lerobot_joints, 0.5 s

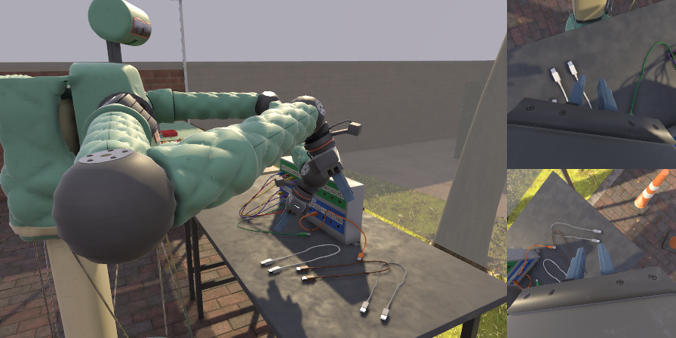R joints 129 91 -124 137 -116 85 -106, 570 -503 315, 44 -23 -87, -47 -88 0, 24. L joints 90 1 -109 96 -63 84 64, 512 -217 113, -47 23 -85, 43 90 0, 24. Torso joints 719. Base. Camera 151 -1140 590, 28 92 -28, 96 -29 -2
{"right_j1.pos": 129.2, "right_j2.pos": 91.2, "right_j3.pos": -124.2, "right_j4.pos": 137.4, "right_j5.pos": -116.1, "right_j6.pos": 85.4, "right_j7.pos": -105.5, "right_grip.pos": 22, "left_j1.pos": 90.2, "left_j2.pos": 0.8, "left_j3.pos": -108.9, "left_j4.pos": 96.2, "left_j5.pos": -62.7, "left_j6.pos": 83.7, "left_j7.pos": 63.8, "left_grip.pos": 22, "t1.pos": 719.5, "forward.pos": 0.0, "left.pos": 0.0, "turn_left.pos": 0.0}

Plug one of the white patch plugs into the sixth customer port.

{"right_j1.pos": 129.2, "right_j2.pos": 91.2, "right_j3.pos": -124.2, "right_j4.pos": 137.3, "right_j5.pos": -116.1, "right_j6.pos": 85.4, "right_j7.pos": -105.5, "right_grip.pos": 22, "left_j1.pos": 86.8, "left_j2.pos": -0.3, "left_j3.pos": -109.7, "left_j4.pos": 96.3, "left_j5.pos": -62.7, "left_j6.pos": 65.5, "left_j7.pos": 93.2, "left_grip.pos": 22, "t1.pos": 719.3, "forward.pos": 0.0, "left.pos": 0.0, "turn_left.pos": 0.0}
